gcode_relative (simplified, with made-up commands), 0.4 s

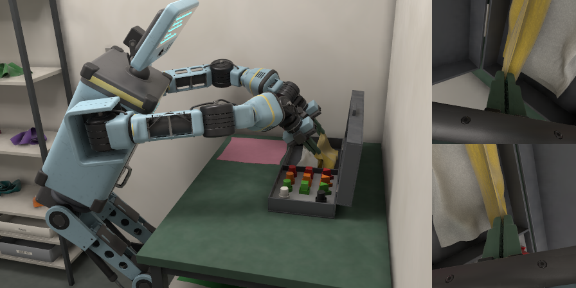R 732 0 92, 62 5 -78, 77 -20 60, 2. L 777 190 93, 63 6 -78, -77 19 -61, 2. Base. Camera 496 -1457 718, -7 92 -37, 100 6 -5

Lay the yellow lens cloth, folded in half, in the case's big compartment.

T1 G91 G1 X-17.7 Y4.6 Z-12.7 A1.3 B4.9 C0.1 S0.0
T2 G91 G1 X-17.5 Y4.7 Z-13.1 A1.1 B5.2 C0.2 S0.0
